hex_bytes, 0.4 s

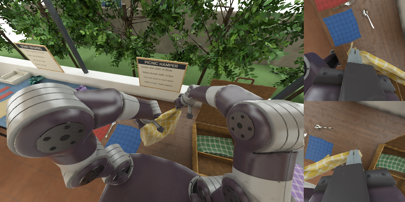R 171 516 409, -11 93 36, 97 1 25, 3. L -58 520 295, -25 93 28, 73 -1 68, 2. Base. Head 15 48. Camera 882, 0 74 67, 100 0 0

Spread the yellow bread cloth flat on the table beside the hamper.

800800800800800800EFE800800800800800800FFF800800800800800
